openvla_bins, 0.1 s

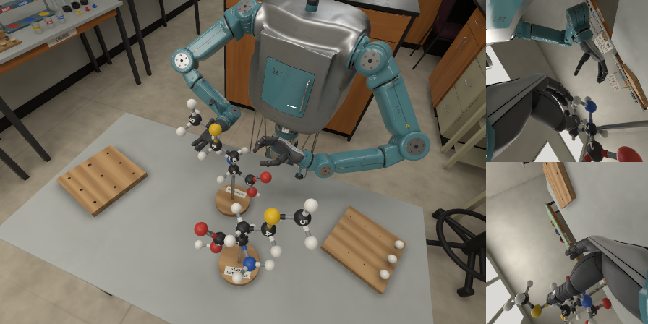R -136 -100 870, -7 9 -99, -56 82 11, 88, tips 15 -4 125, 24 98 126, 7 99 126. L 57 -20 818, -88 30 -38, 39 91 -18, 34, tips 15 -22 124, 24 -71 126, 6 -71 126. Base. Camera 779, 5 -64 -77

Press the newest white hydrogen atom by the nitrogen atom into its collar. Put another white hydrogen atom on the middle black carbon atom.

134 132 128 128 120 135 233 128 128 128 128 128 128 128 128 128 136 141 121 144 123 114 90 128 128 128 128 128 128 128 128 128 128 128 128
